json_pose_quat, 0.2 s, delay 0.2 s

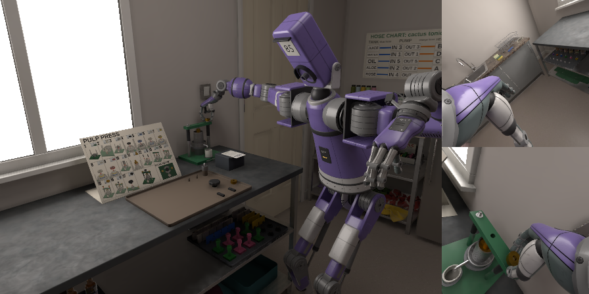R 177 -807 225, 0 0 -100, 65 -76 0, 31, tips 15 23 124, 24 69 125, 6 69 125, -10 40 65. L 329 453 322, 0 0 -100, -100 -9 0, 96, tips 15 12 123, 21 -106 124, 4 -106 125, -13 -107 122. Base. Camera 980 881 611, -44 -85 -29, -88 47 -3
{"right": {"position": [0.177, -0.807, 0.225], "rotation": [0.002, -0.939, -0.343, 0.002], "gripper": 0.031, "thumb": [0.015, 0.023, 0.124], "index": [0.024, 0.069, 0.125], "middle": [0.006, 0.069, 0.125], "ring": [-0.010, 0.040, 0.065]}, "left": {"position": [0.329, 0.453, 0.322], "rotation": [0.001, 0.737, -0.676, 0.001], "gripper": 0.096, "thumb": [0.015, 0.012, 0.123], "index": [0.021, -0.106, 0.124], "middle": [0.004, -0.106, 0.125], "ring": [-0.013, -0.107, 0.122]}, "base": [0.000, 0.000, 0.000]}

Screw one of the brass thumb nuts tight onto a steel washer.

{"right": {"position": [0.177, -0.808, 0.225], "rotation": [0.001, -0.918, -0.396, 0.001], "gripper": 0.010, "thumb": [0.016, 0.035, 0.123], "index": [0.023, 0.063, 0.124], "middle": [0.007, 0.063, 0.124], "ring": [-0.010, 0.040, 0.064]}, "left": {"position": [0.329, 0.452, 0.321], "rotation": [0.001, 0.737, -0.676, 0.000]}}
